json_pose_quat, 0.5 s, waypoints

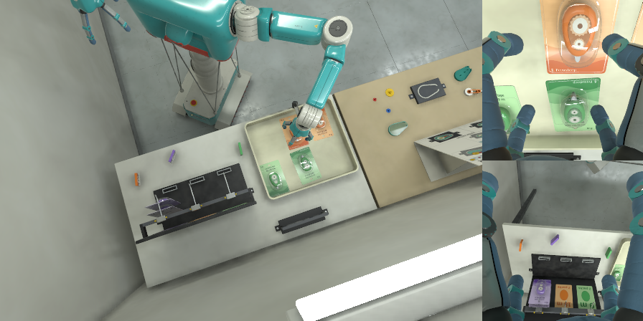R 332 -69 497, 0 0 -100, 0 100 0, 126, tips 0 -73 123, 72 0 123, 0 72 123, -72 0 123. L 312 598 101, 2 0 -100, -99 12 -2, 89, tips 0 51 123, 51 0 123, 0 -51 123, -51 0 123. Base. Camera 662 488 1201, -14 -5 -99, -38 93 0
{"right": {"position": [0.332, -0.069, 0.497], "rotation": [0.001, -0.001, 1.000, -0.002], "gripper": 0.126, "thumb": [0.000, -0.073, 0.123], "index": [0.072, 0.000, 0.123], "middle": [0.000, 0.072, 0.123], "ring": [-0.072, 0.000, 0.123]}, "left": {"position": [0.312, 0.598, 0.101], "rotation": [0.009, -0.664, 0.747, -0.009], "gripper": 0.089, "thumb": [0.000, 0.051, 0.123], "index": [0.051, 0.000, 0.123], "middle": [0.000, -0.051, 0.123], "ring": [-0.051, 0.000, 0.123]}, "base": [0.000, 0.000, 0.000]}

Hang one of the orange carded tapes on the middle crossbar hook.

{"left": {"position": [0.196, 0.695, 0.077], "rotation": [0.010, -0.664, 0.747, -0.005], "index": [0.052, 0.000, 0.123], "ring": [-0.052, 0.000, 0.123]}}
